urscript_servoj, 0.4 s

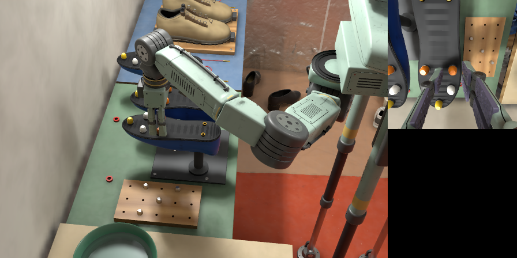R joints -69 109 75 105 -112 -98 -40, 671 103 966, 0 0 -100, -1 100 0, 34. Torso joints 600. Base. Camera 467 1027 1869, 9 -71 -70, -99 -12 0
servoj([-1.2110, 1.9087, 1.3155, 1.8303, -1.9631, -1.7152, -0.7045])
rq_move(182)
set_torso([0.600])
set_base([0.000, 0.000, 0.0000])

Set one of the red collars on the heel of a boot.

servoj([-1.1043, 1.9593, 1.3280, 1.5987, -1.9721, -1.7833, -0.5802])
set_torso([0.599])
